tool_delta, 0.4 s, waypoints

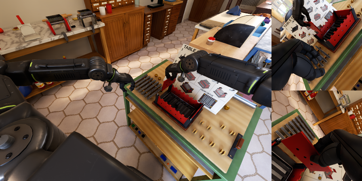R 198 422 459, 20 97 15, -67 2 74, 0, tips 13 33 104, 20 46 105, 5 46 105, -9 36 47, -18 35 43. L -38 425 376, 9 99 4, -89 10 -43, 16, tips 13 -25 104, 20 -53 105, 5 -54 105, -8 -34 55, -18 -33 50. Base. Head 29 49. Camera 639, 0 75 66, 100 0 0

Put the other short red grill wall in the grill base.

R507518539495500500500t501513495i498493497m500495497r500500500l500500500 L501500500500500500501t500499501l500500500 B500500500
